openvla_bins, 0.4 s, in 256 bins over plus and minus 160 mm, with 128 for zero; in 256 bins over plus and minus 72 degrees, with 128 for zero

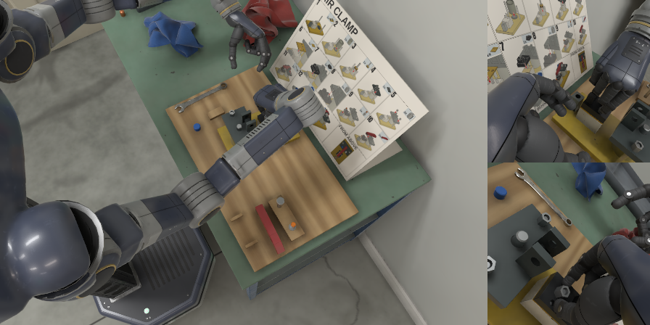R 64 -124 1067, 8 33 94, -61 -73 31, 7, tips 14 31 124, 15 63 126, 6 44 66, -10 41 58, -22 39 53. L 9 -260 1062, -9 95 31, -99 -12 7, 53, tips 15 -13 125, 24 -81 126, 7 -81 126, -10 -40 66, -21 -39 59. Base. Camera 1049, -2 -37 -93

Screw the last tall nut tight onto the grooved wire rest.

129 128 127 127 114 96 20 128 128 128 128 129 128 128 127 130 128 128 130 128 128 131 128 128 128 128 128 128 142 128 128 128 128 128 128 128 128 128 128 128 128 128 128 128 128 128 128
